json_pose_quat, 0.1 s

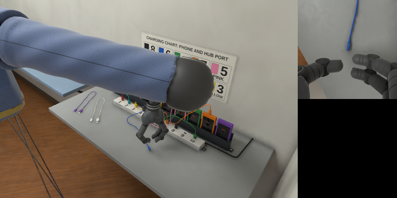R 581 -404 924, -9 -7 -99, 96 -26 -7, 15, tips 0 -20 158, 15 18 160, -15 18 160. Base. Camera 35 -951 1661, 58 61 -54, 73 -69 1
{"arm": {"position": [0.581, -0.404, 0.924], "rotation": [0.001, -0.791, -0.610, 0.056], "gripper": 0.015, "thumb": [0.000, -0.020, 0.158], "index": [0.015, 0.018, 0.160], "middle": [-0.015, 0.018, 0.160]}, "base": [0.000, 0.000, 0.000]}

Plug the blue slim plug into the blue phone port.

{"arm": {"position": [0.583, -0.397, 0.913], "rotation": [0.000, -0.801, -0.596, 0.059], "gripper": 0.016, "index": [0.015, 0.018, 0.159]}}
